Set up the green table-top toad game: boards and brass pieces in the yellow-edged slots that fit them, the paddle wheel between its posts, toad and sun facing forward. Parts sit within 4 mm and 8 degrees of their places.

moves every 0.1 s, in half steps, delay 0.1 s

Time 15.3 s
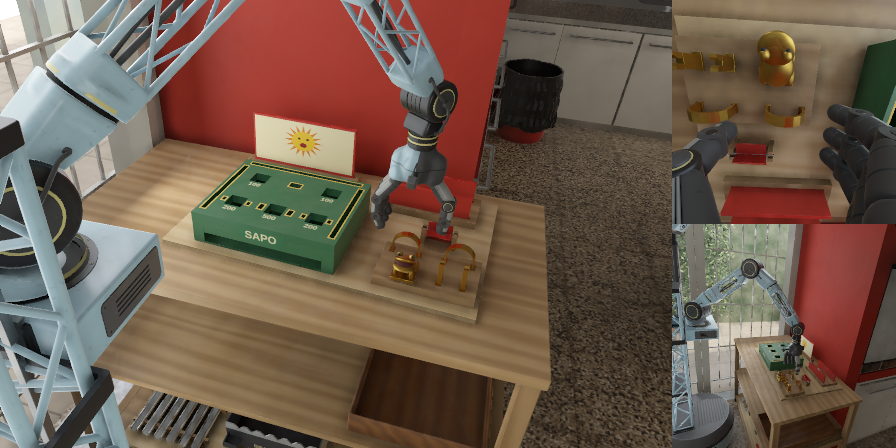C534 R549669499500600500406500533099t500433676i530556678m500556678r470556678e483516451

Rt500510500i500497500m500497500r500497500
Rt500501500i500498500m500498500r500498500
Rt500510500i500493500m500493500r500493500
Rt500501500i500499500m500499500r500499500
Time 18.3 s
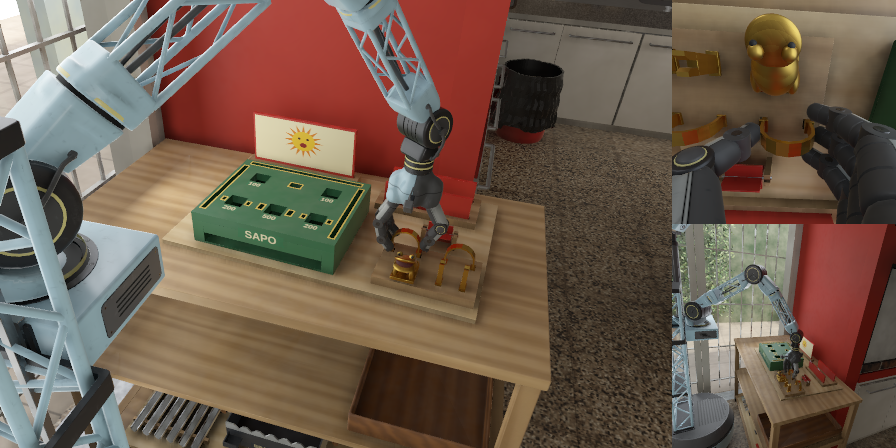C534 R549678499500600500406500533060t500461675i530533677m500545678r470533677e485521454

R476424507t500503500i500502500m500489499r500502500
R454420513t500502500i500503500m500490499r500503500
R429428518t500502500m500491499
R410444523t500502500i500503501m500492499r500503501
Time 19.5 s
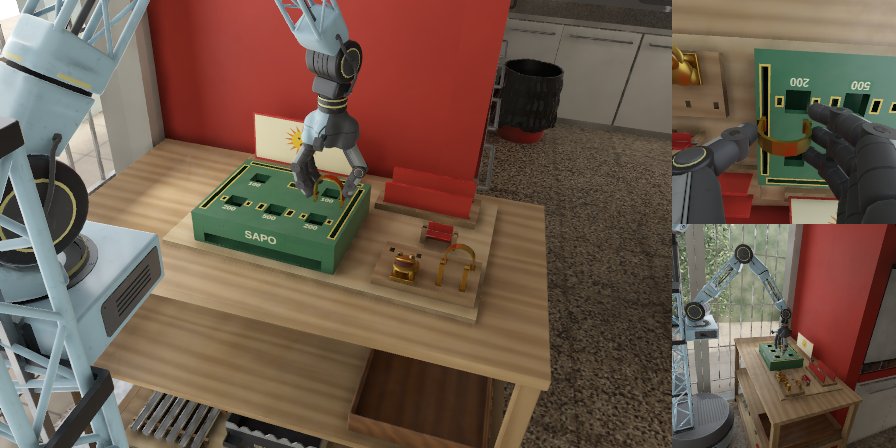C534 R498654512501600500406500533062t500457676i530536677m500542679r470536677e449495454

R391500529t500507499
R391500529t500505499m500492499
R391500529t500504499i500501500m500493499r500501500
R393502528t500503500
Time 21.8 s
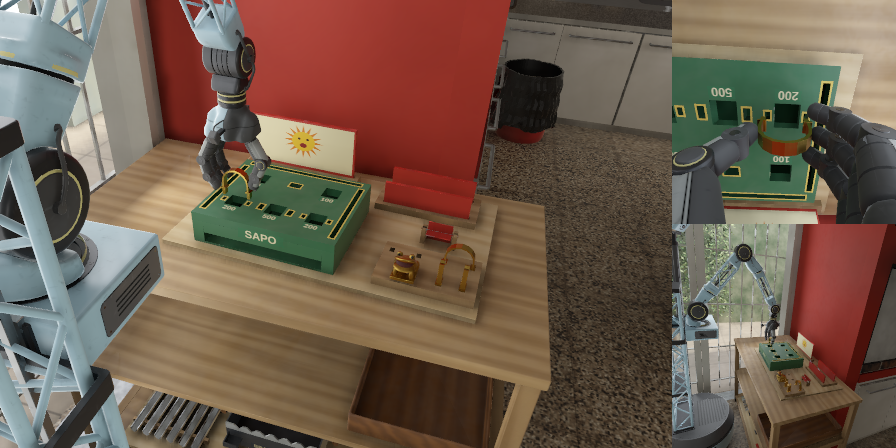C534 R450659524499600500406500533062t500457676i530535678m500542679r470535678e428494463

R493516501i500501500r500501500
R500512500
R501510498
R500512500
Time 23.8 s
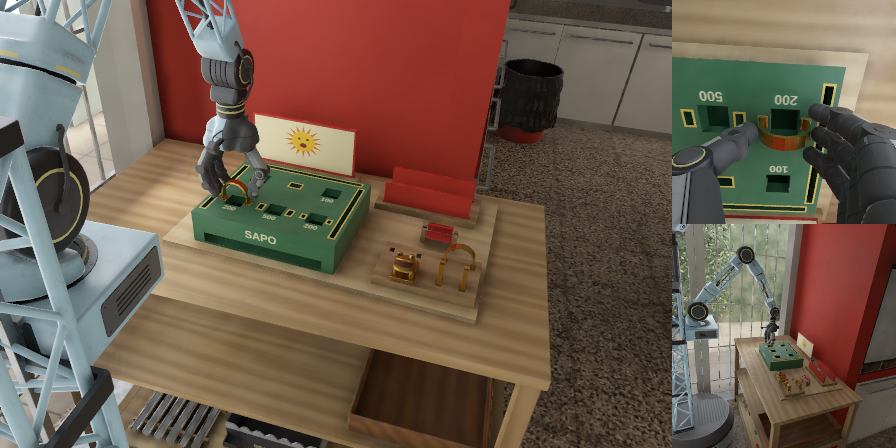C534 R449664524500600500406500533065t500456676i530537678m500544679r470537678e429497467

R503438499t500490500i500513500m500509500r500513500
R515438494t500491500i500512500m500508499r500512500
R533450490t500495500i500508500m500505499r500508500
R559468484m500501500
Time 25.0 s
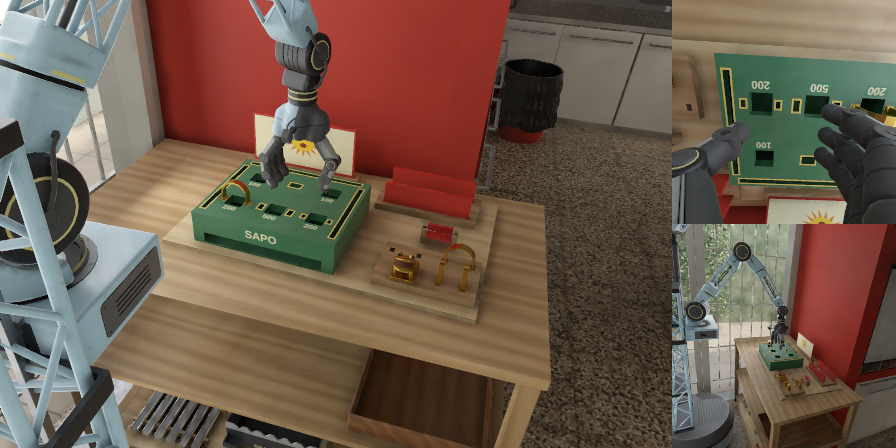C534 R494653512499600499406499533083t500446676i530552678m500552678r470552678e449494454

R606514469
R605514471
R607514472
R607514472501500498500e556530494
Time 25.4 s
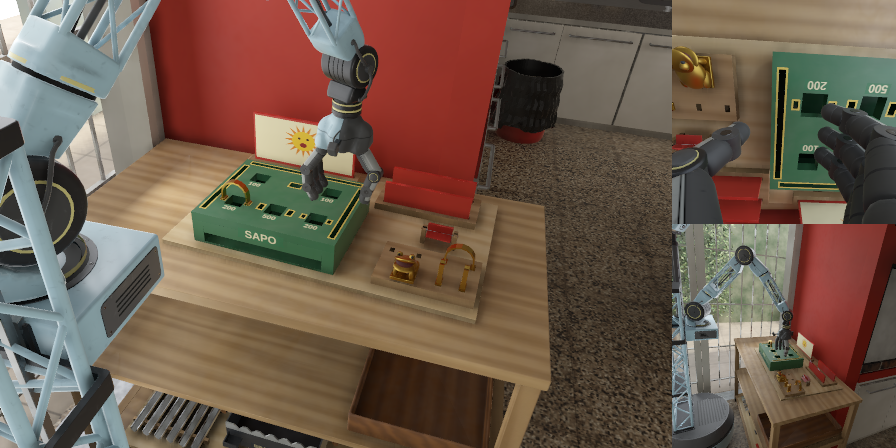C534 R516656506499600499406499533083t500446676i530552678m500552678r470552678e462500452

R606512469e554530493
R606512469e555532491
R608514470
R607514472
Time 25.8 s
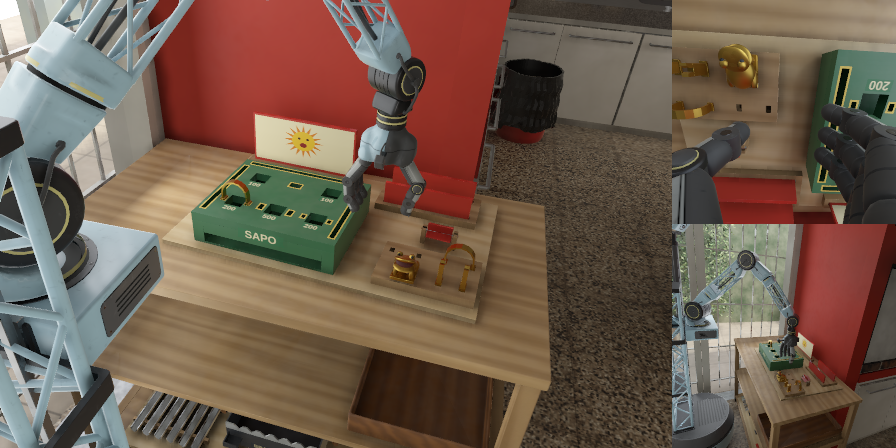C534 R538659500499600500406499533083t500446676i530552678m500552678r470552678e474507450

R605514471
R605512471
R605514471
R599514472
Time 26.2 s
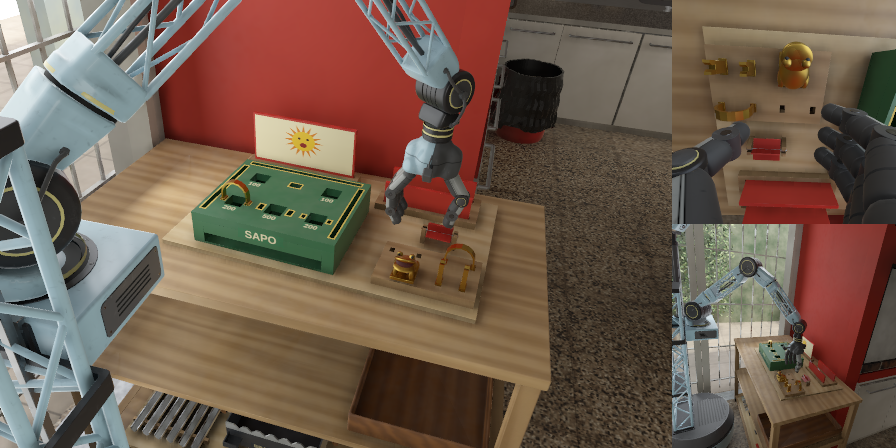C534 R560662494499600500406499533083t500446676i530552678m500552678r470552678e486516447

R589516476
R571522482e539544496
R551528487e529538502
R529526493
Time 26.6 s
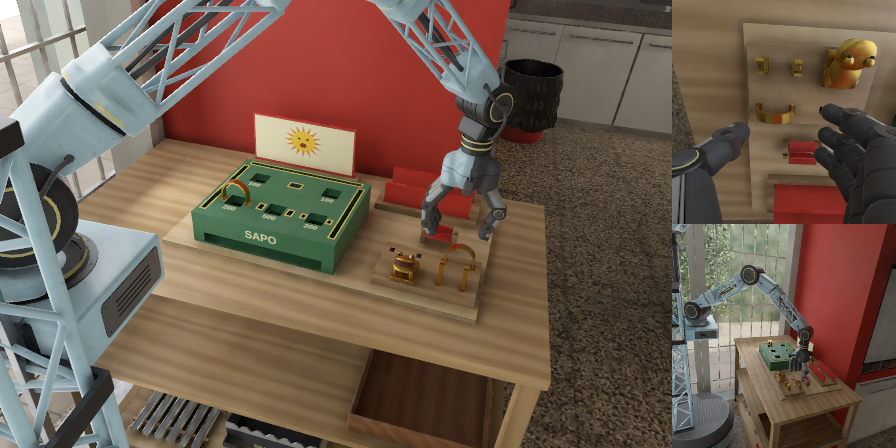C534 R576666490499600500406499533083t500446676i530552678m500552678r470552678e495526446

R512520495
hold
hold
R499500502
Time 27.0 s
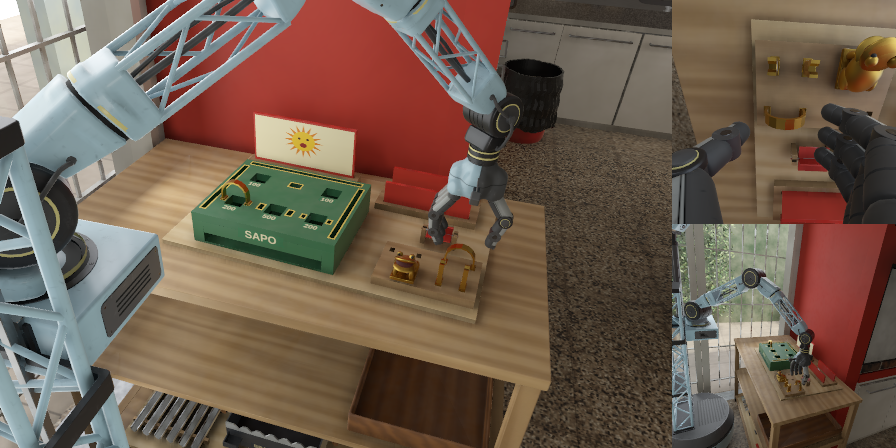C534 R577669489500600500406500533083t500446676i530552678m500552678r470552678e497528446

hold
hold
hold
R498512499
R498526499
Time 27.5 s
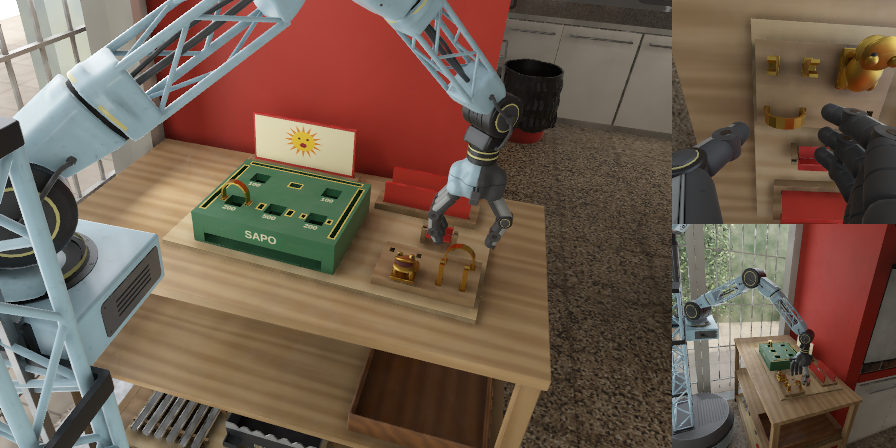C534 R577670489500600500406500533083t500446676i530552678m500552678r470552678e497528446

R498542499
R500544500
R500544500
R500538500
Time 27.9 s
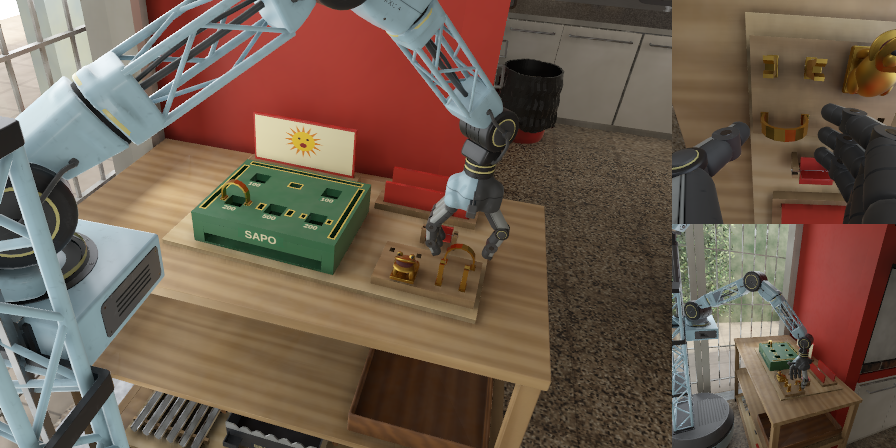C534 R577679489500600500406500533083t500446676i530552678m500552678r470552678e500533447

R500526500
R500516500
hold
R500502500
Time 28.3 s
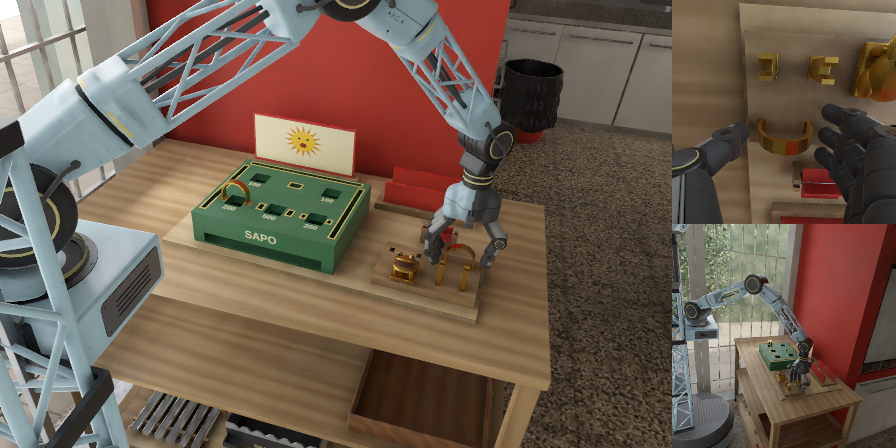C534 R577683489500600500406500533083t500446676i530552678m500552678r470552678e501536448

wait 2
Rt500503500i500496500m500497500r500496500
Rt500507500i500493500m500493500r500493500
Rt500510500i500490500m500490500r500490500
Rt500511500i500489500m500488500r500489500
Rt500503500i500498500m500498500r500498500
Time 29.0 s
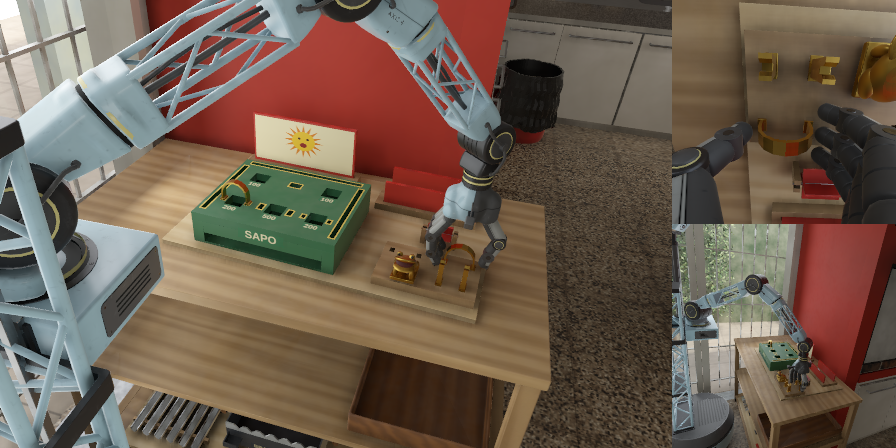C534 R577683489500600500406500533072t500451676i530546678m500547678r470546678e501536448

Rt500508499i500497500m500497500r500497500
Rt500512497i500496499m500495499r500496499
Rt500513497i500494499m500493499r500494499
R498494499t500514497i500491499m500489498r500491499
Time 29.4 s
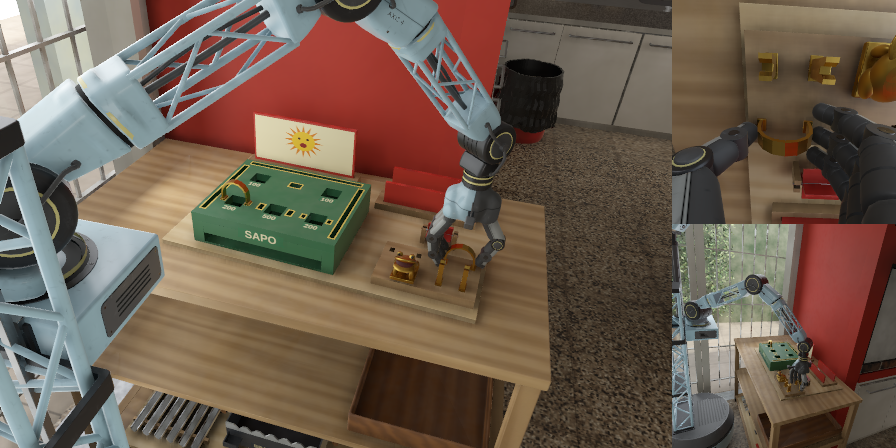C534 R577683489500600500406500533062t500459675i530539678m500544678r470539678e501536448

R498482499t500512498m500486498
R500468500t500510499
R499458502t500507499i500499500m500489499r500499500
R492446502t500504500i500502500m500490499r500502500
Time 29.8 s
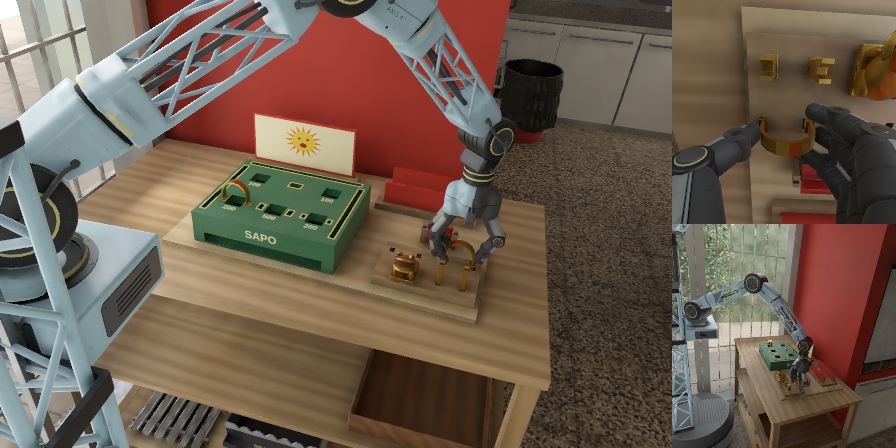C534 R577679489500600500406500533061t500461675i530533677m500545678r470533677e500534447

R480432503t500503500i500503501m500491499r500503501
R458428509t500501500i500503501m500492499r500503501e458440498
R435434515i500503501r500503501e446436502
R416448520t500501499m500493499e440436506
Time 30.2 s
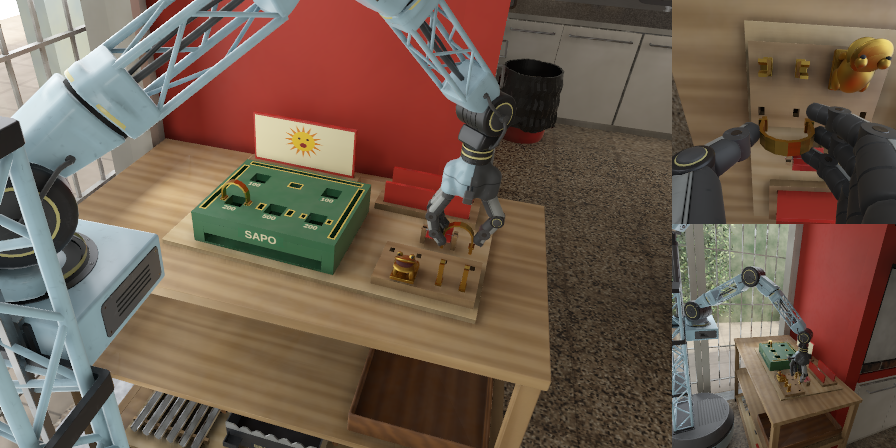C534 R571665491500600500406500533062t500459676i530535678m500544678r470535678e491521446

R404460521t500501500i500502500r500502500e439440508
R399472522t500502500e441446509
R398484524t500505500i500500499m500493500r500500499e444454510
R395490525t500508499i500498499m500492499r500498499e445462513
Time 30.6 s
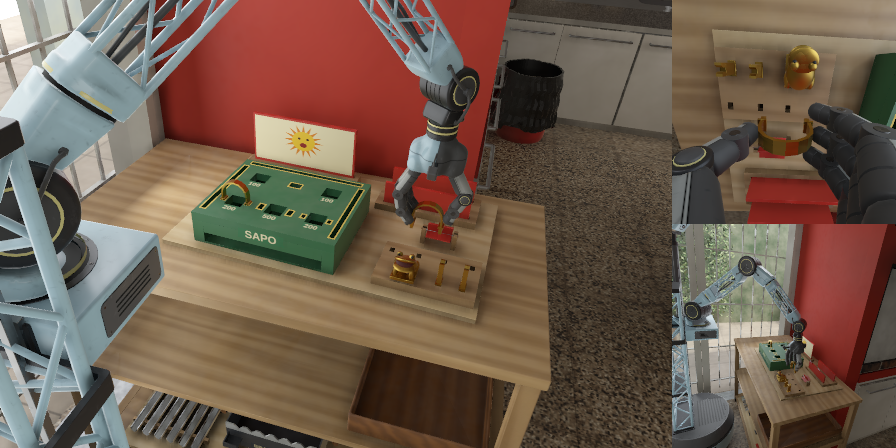C534 R554658495501600500406501533062t500457676i530537678m500543678r470537678e481511447

R395492525t500509498m500492499e445464513
R395494525t500508499e446468511
R396494523t500506499m500492499e448470512
R395496525t500505499m500493499e448472512
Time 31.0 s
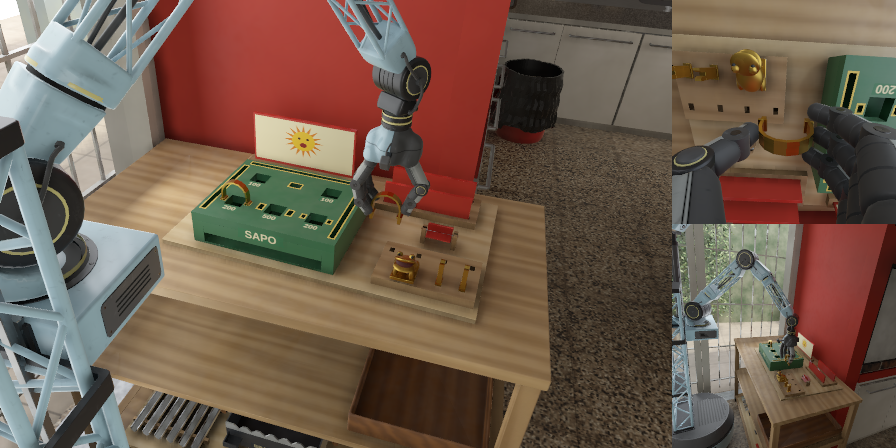C534 R530657500501600500406501533061t500459676i530535677m500544678r470535677e467502450

R395494525t500504499i500501500r500501500e446474511
R399496522499500502500t500503500i500501501r500501501e449478511
R406496522e453480511
R421504519e464488512
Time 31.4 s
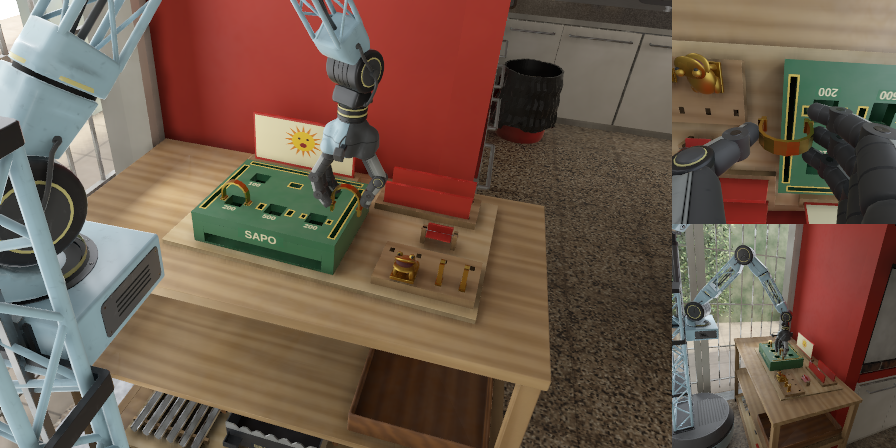C534 R509656505500600500406500533062t500458676i530536678m500544678r470536678e456496452

R439514515t500504499m500492499
R461520508m500493499
R480520503
R495514502
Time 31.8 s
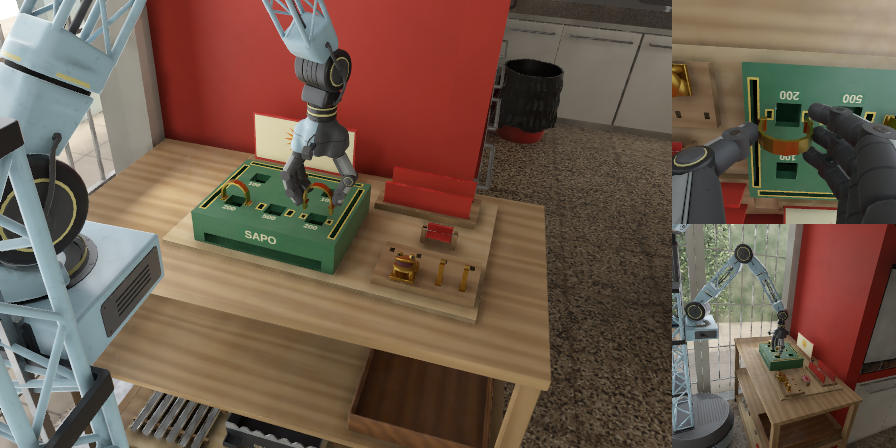C534 R497659507500600499406500533062t500458676i530536678m500543678r470536678e452497455

hold
hold
hold
R502506501499500502500
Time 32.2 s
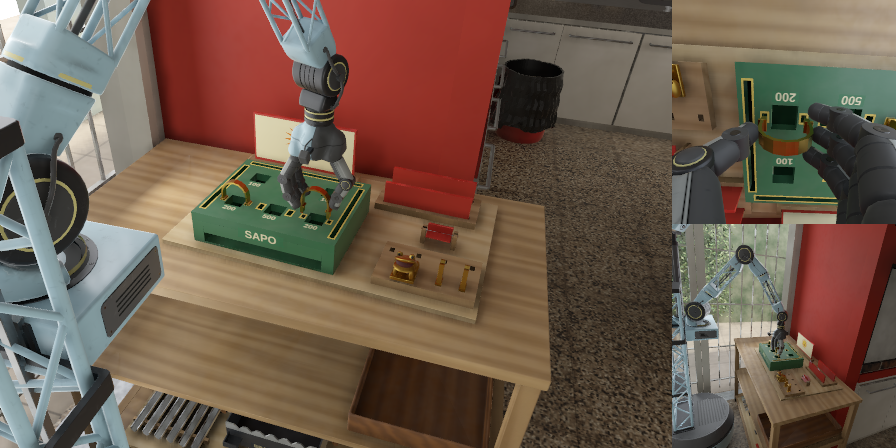C534 R497660508500600500406500533062t500458676i530536678m500543678r470536678e453497455

R504512502
R504514502497500501500
R502510501
R499510502
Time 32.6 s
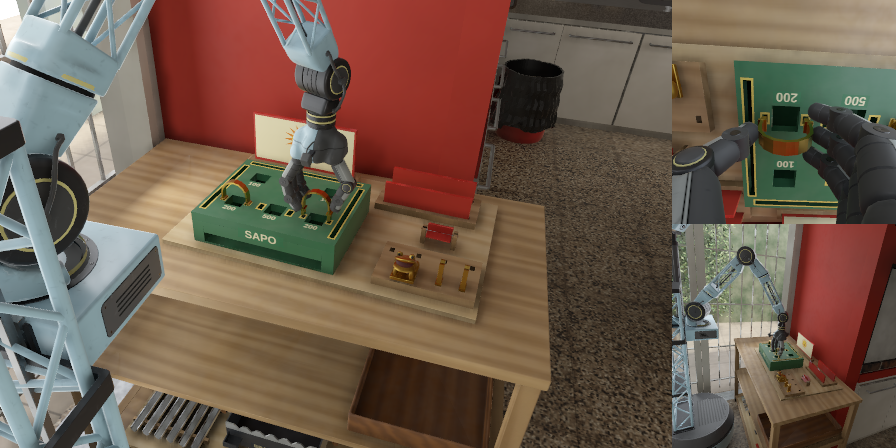C534 R497663508499600498406500533062t500458676i530536678m500543678r470536678e454499457

R500510500
R500512500
R500514500
R500516500
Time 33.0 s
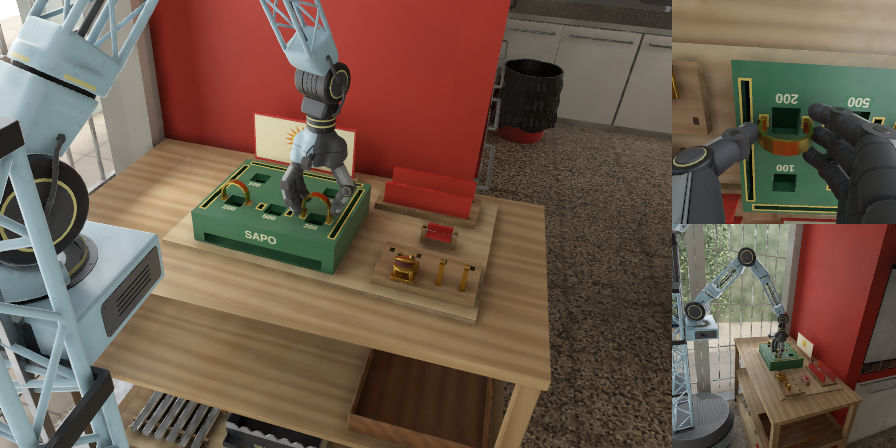C534 R497665508499600498406500533062t500458676i530536678m500543678r470536678e455501458

R500516500
R498510499
hold
hold
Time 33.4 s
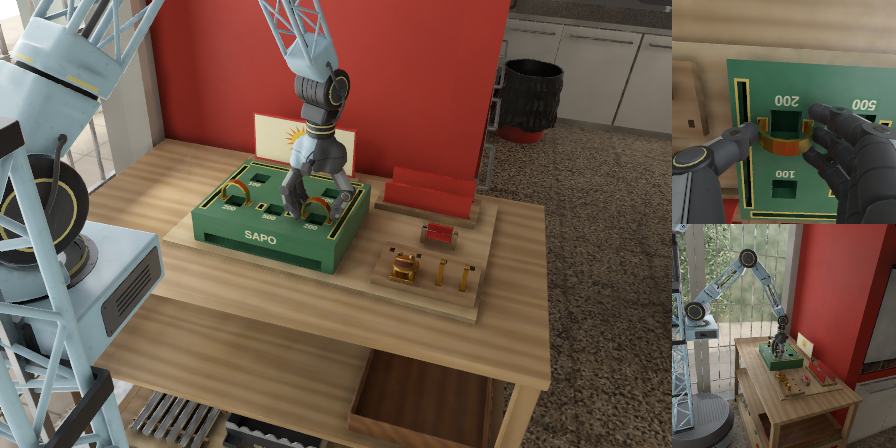C534 R497668508499600498406500533062t500458676i530536678m500543678r470536678e456502459

hold
Rt500503500m500494500
R500498500t500501500m500498500
R500494500t500499500m500501500
R500490500i500501500r500501500
R500480500t500499500i500502500m500501500r500502500
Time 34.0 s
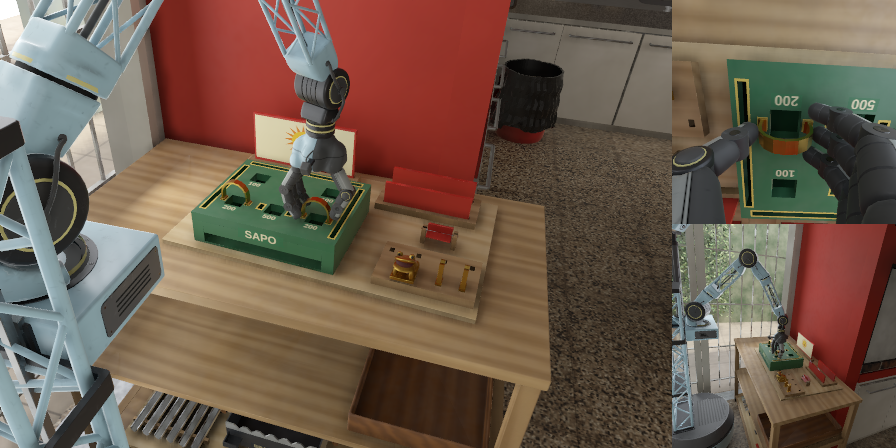C534 R497667508499600498406500533064t500457676i530536678m500544679r470536678e456501459

R501466498t500499500m500501500
R501446498t500496500i500507500m500504500r500507500
R502428501500502500500t500493500i500510500m500507500r500510500
R513418509501512503500t500490500i500512500m500510500r500512500
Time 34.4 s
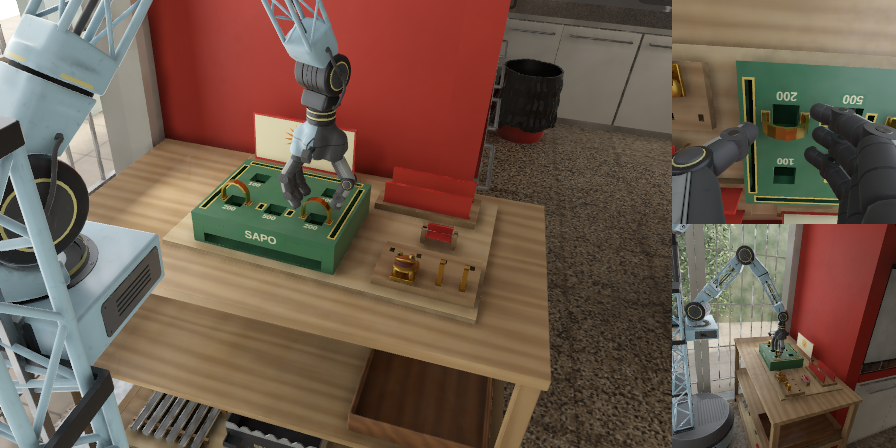C534 R497658508499600498406500533067t500456676i530540678m500546678r470540678e454498456

R526420519501524503500t500491500i500510500r500510500e477476480
R540442527501534503500m500504500e488494498
R545464534501538503500m500500499
R552484535501540503500m500498500
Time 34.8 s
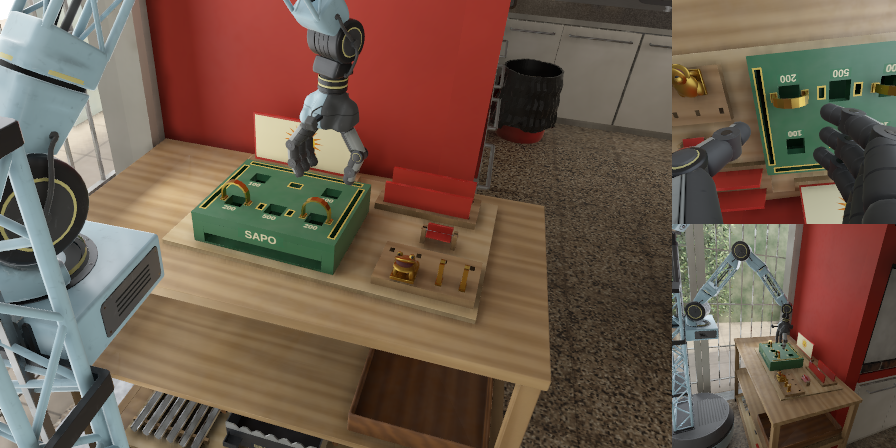C534 R504643513497600500415498553084t500446676i530551678m500554678r470551678e450494451

R555496537502540501500
R553504536502538501500
R552510538504538502500m500499500
R555514537504540500500
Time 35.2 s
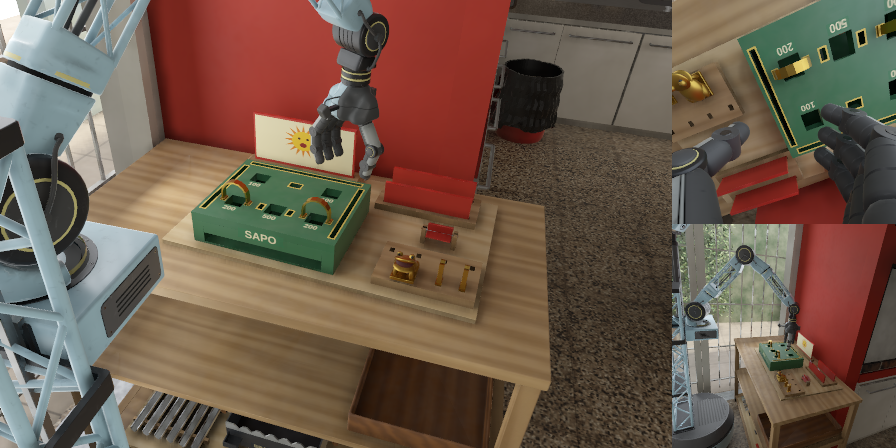C534 R514643520496600501431496572083t500446676i530552678m500552678r470552678e453498456

R553516536504540500500
R549518536504540500500
R552520535503538499500
R552522535503538499500
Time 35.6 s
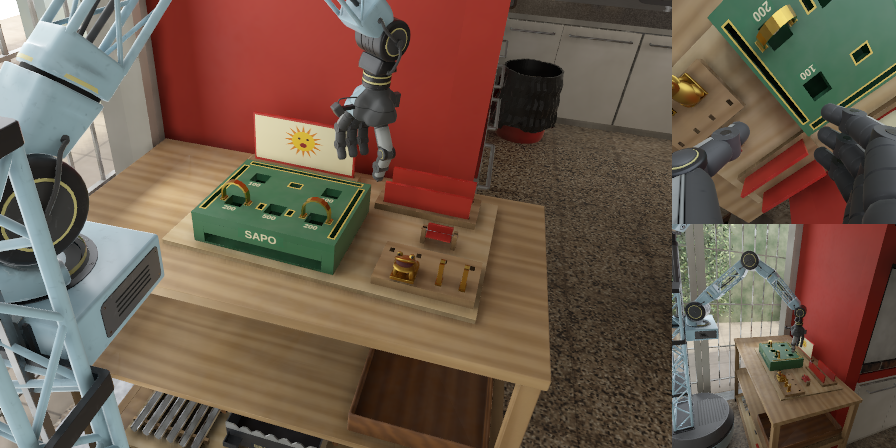C534 R525647527496600505454494589083t500446676i530552678m500552678r470552678e458505462

R549524536504538500500
R550522534504540500500
R550522534504540497500
R549522536504540497500
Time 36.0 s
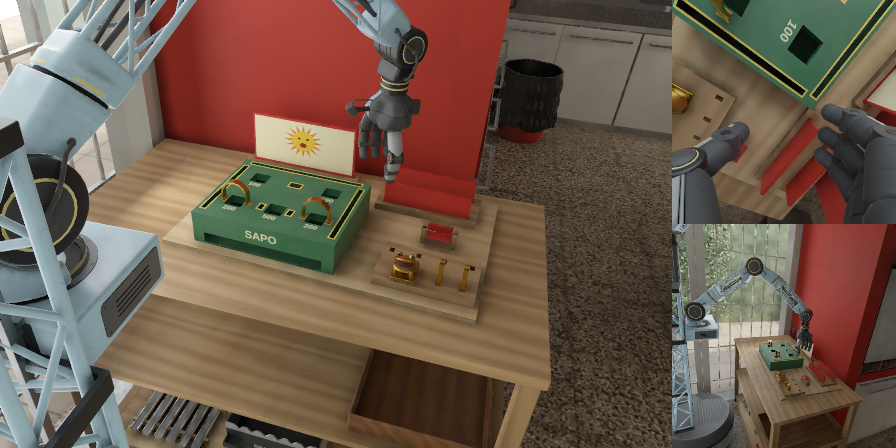C534 R537652536497600508485492598083t500446676i530552678m500552678r470552678e464517471

R549524536504538497500
R551524532505538498500
R551526532504538497500e511550534
R549526536504538497500
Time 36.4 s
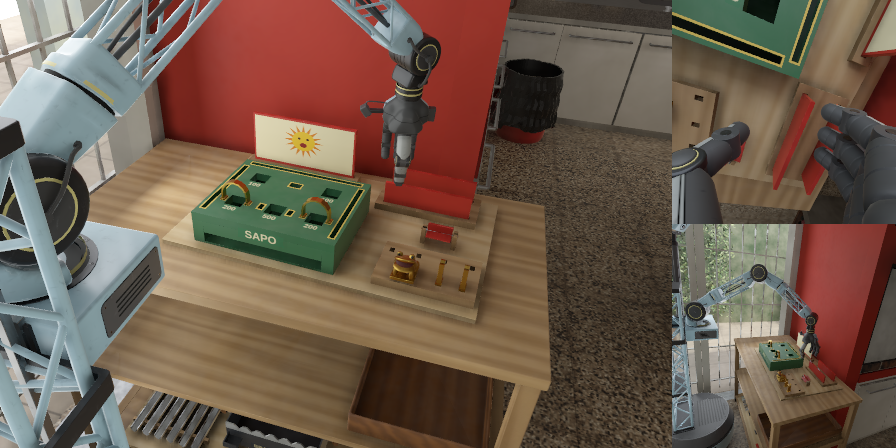C534 R547657543501599510513490599083t500446676i530552678m500552678r470552678e467527477

R546530537504534497500
R544534531503526499500
R537536525503518499500
R525530516
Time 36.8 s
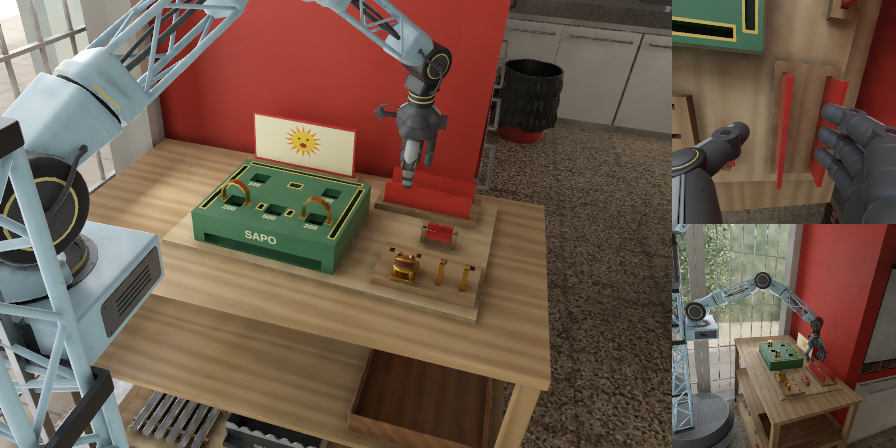C534 R556664550503599511532488594083t500446676i530552678m500552678r470552678e471539482

R511520508501504498500
R504510502
R500504500501500498500
hold
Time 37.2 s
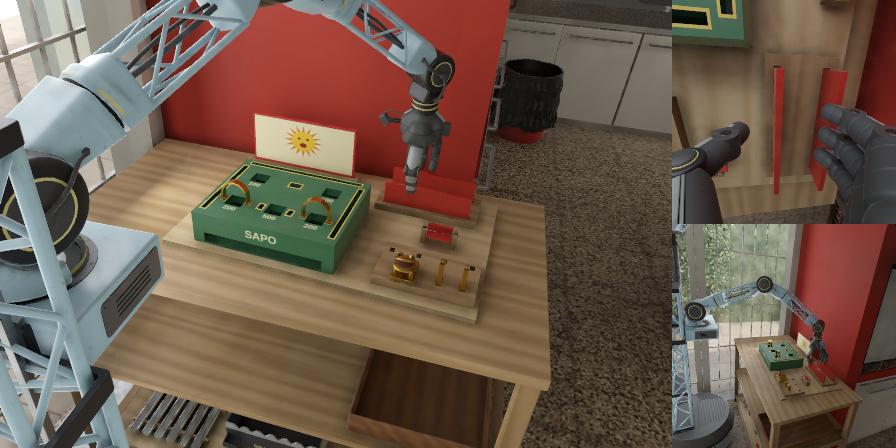C534 R558667551504599511533488593083t500446676i530552678m500552678r470552678e472542483

hold
hold
hold
R498514499t500503500i500496500m500497500r500496500
R497530496t500507500i500493500m500493500r500493500
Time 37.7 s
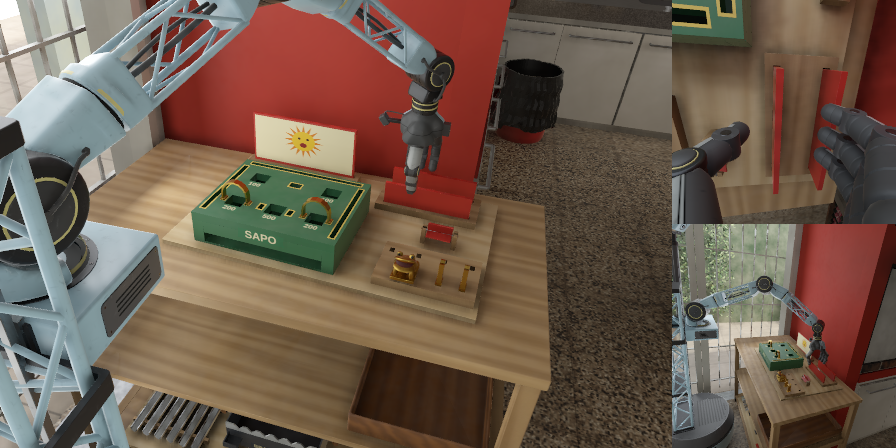C534 R558667551504599512533488593083t500446676i530552678m500552678r470552678e472542483

R496542495t500510500i500490500m500490500r500490500
R497540496500498500500t500512500i500489500m500488500r500489500
R498534499t500512500i500488500m500488500r500488500
R500526500t500512500i500488500m500488500r500488500
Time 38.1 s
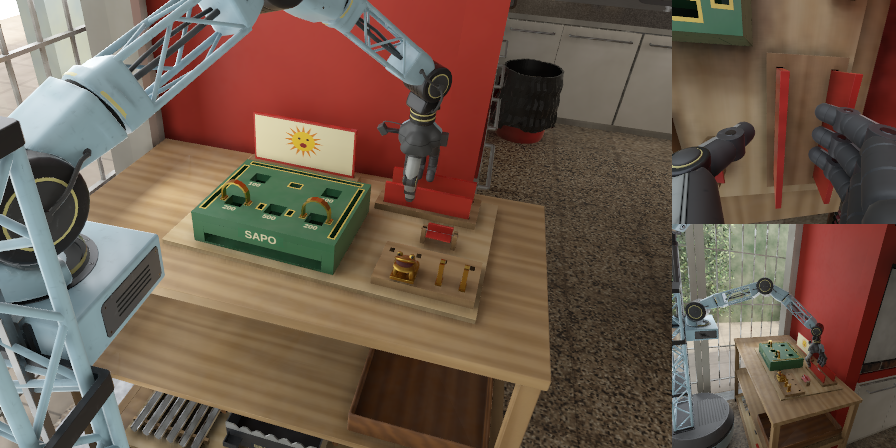C534 R557675550504599512533488594062t500456676i530541678m500541678r470541678e474546484

R500514500t500512500i500488500m500488500r500488500
Rt500512500i500488500m500488500r500488500
Rt500503500i500499500m500498500r500499500
Rt500508498i500496499m500496499r500496499
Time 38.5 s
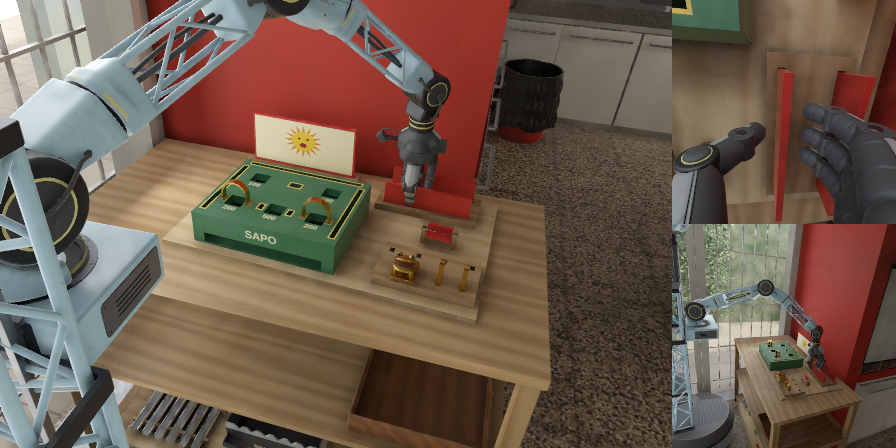C534 R557678550504599512532488594036t500469676i530527678m500528678r470527678e474547485

Rt500502500i500498500m500497500r500498500
Rt500502500i500499500m500499500r500499500
Rt500506498i500497499m500497499r500497499
Rt500501500i500499500m500499500r500499500
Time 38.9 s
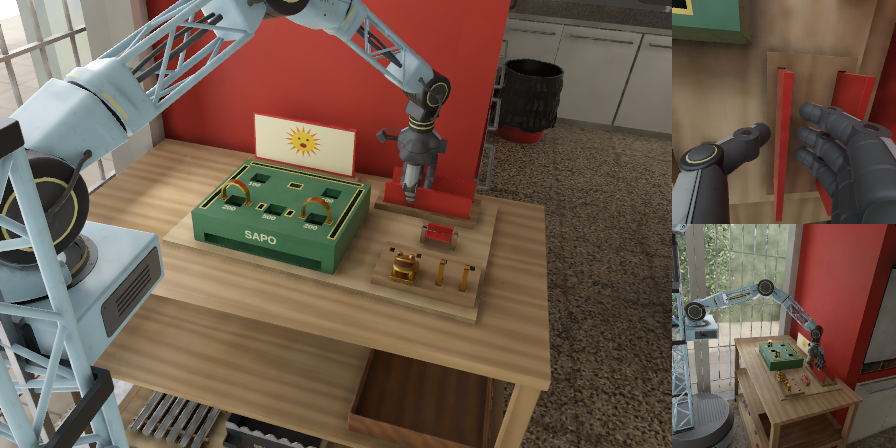C534 R557678550504599512532488594031t500471676i530526678m500526678r470526678e474547485

Rt500503500i500496500m500496500r500496500
Rt500503501m500496501
Ri500496500m500495500r500496500
Rt500504500i500496500m500495500r500496500
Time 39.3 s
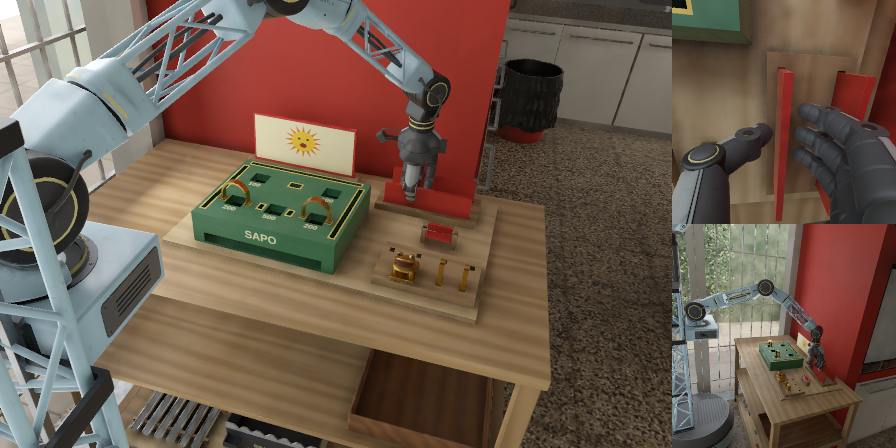C534 R557678550504599512532488594024t500475676i530523678m500522678r470523678e474547485

Rt500504500i500496500m500494499r500496500
Rt500505500i500496500m500495500r500496500
Ri500496500m500495500r500496500
Rt500504500i500496500m500496500r500496500
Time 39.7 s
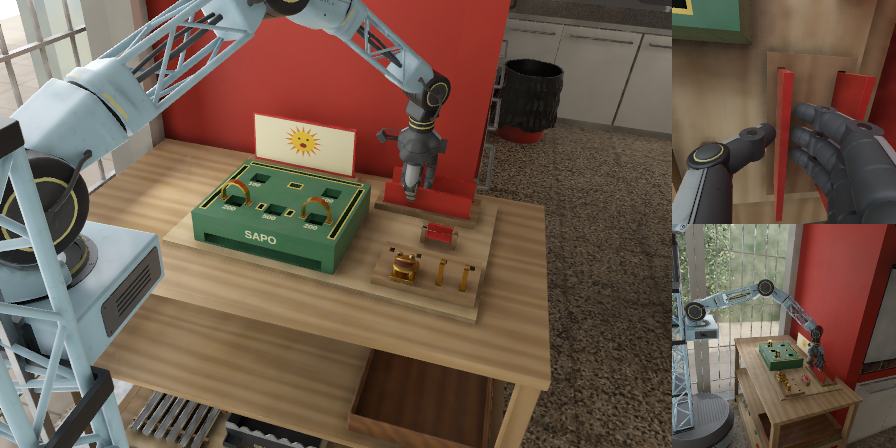C534 R557678550504599512532488594015t500479676i530519678m500517678r470519678e474547485

Rt500504500i500496500m500495500r500496500
Rt500504500i500496500m500495500r500496500
Rt500499500i500496500m500499500r500496500
Rt500499500i500496500m500500499r500496500
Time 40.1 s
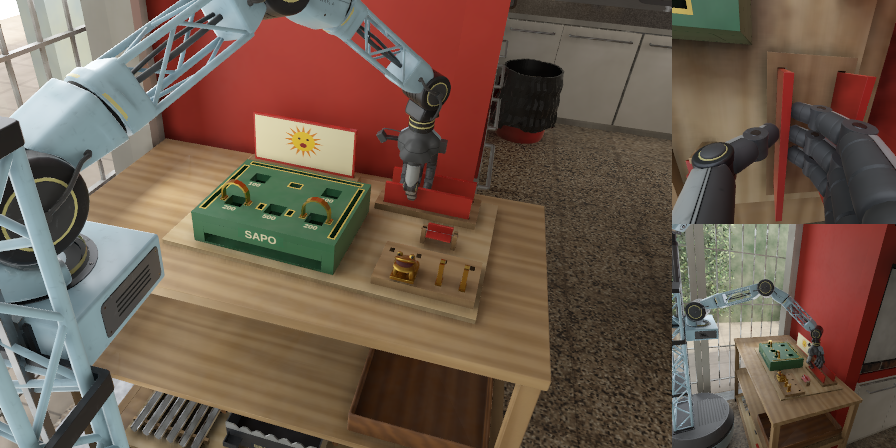C534 R557678550504599512532488594007t500483676i530514678m500513679r470514678e474547485

Ri500495500m500501499r500495500
Rt500503499i500499500m500498499r500499500
Rt500512495i500496498m500494498r500496498
Rt500521491i500492496m500489496r500492496
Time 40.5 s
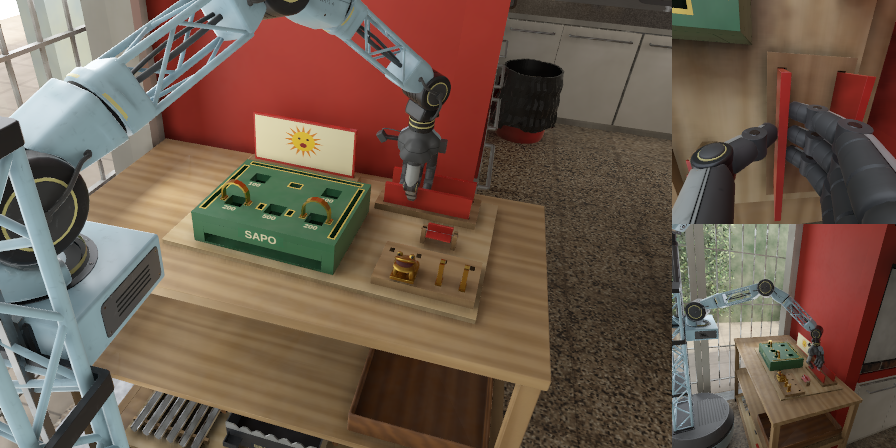C534 R557677550504599512532488594009t500481676i530511678m500513678r470511678e474547485

Rt500524489i500489495m500488496r500489495
R500498500
R500490500i500489495m500488495r500489495
R500478500
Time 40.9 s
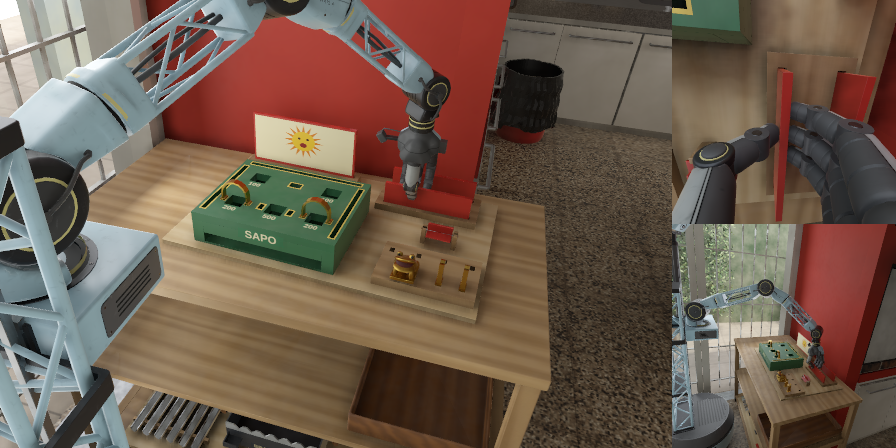C534 R557677550504599512532488594004t500484675i530511678m500511678r470511678e474547485

R500462500
R498450499
R487436500500504500500
R470424500500510500500e455444498
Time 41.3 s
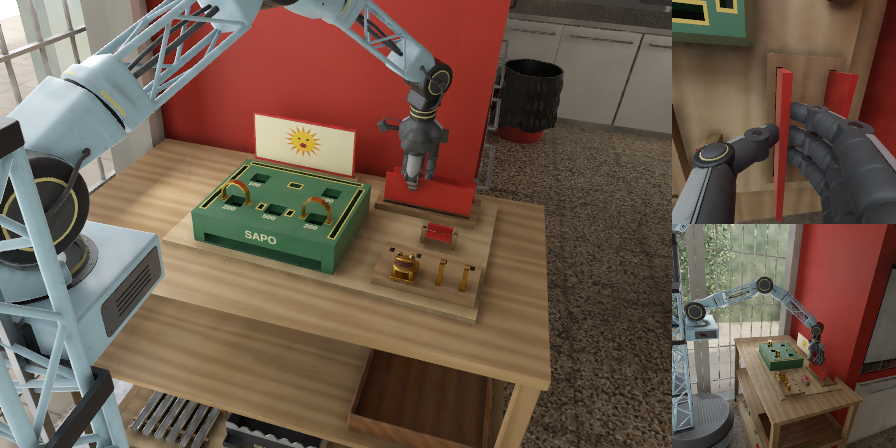C534 R557670550504599512533488594004t500484675i530511678m500511677r470511678e473543483

R447420501498520499500
R427428501498528499500
R415442501498536499500
R416452500500538500500
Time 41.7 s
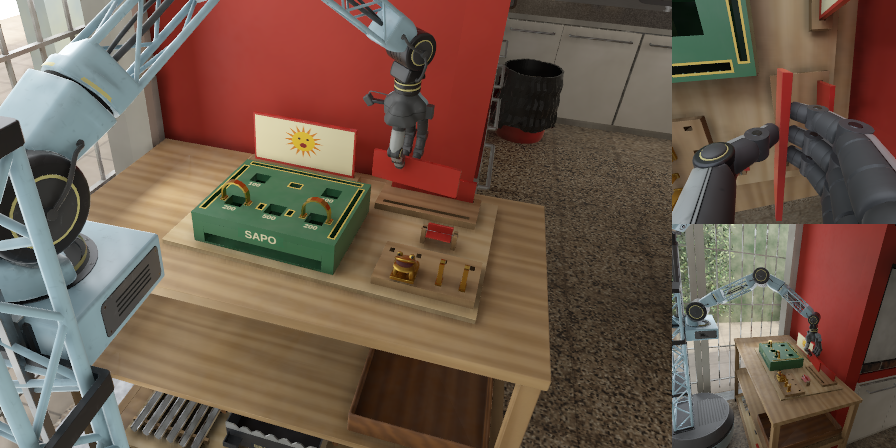C534 R543653550507599511550487586004t500484675i530511678m500511677r470511678e457526483

R416460500497538501500
R414462499497538501500
R409464503497538501500
R408464502498538499500
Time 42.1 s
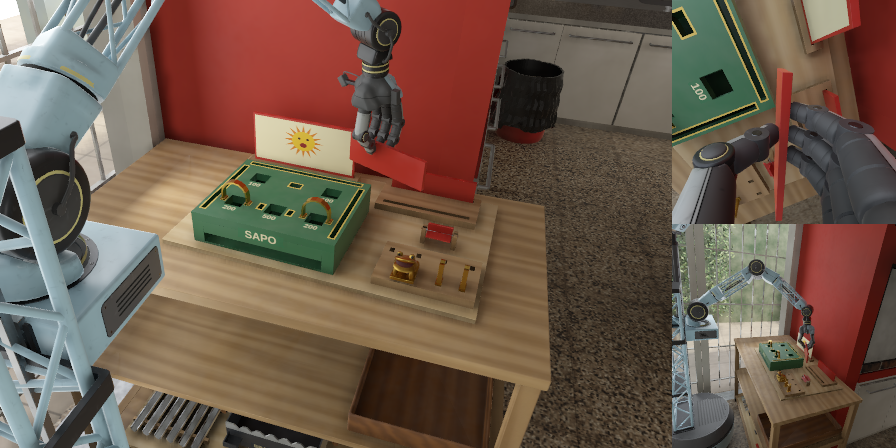C534 R525645550509599508571488569004t500484675i530511678m500511677r470511678e440516483

R410466501498538499500e409470503
R412466502499540502500e410474501
R412466502499538502500
R412466502497538501500
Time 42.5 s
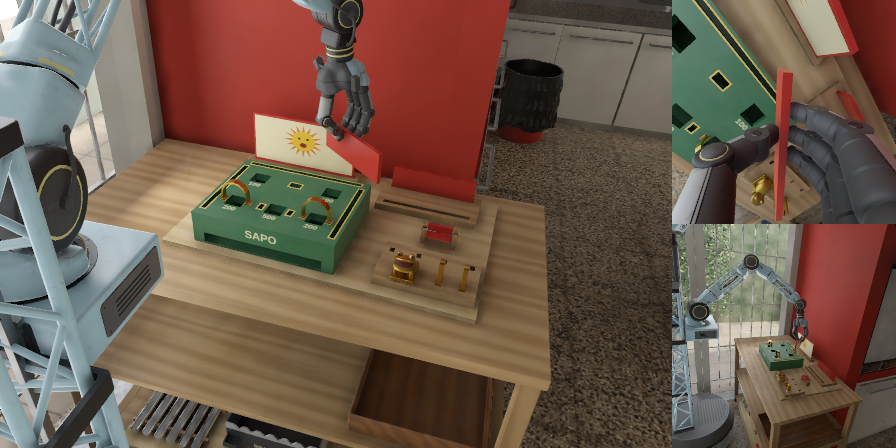C534 R507638550511599506588488546004t500484675i530511678m500511677r470511678e421510483

R411466499497538501500
R410466501497538501500
R410468501497538501500
R410472501497538501500
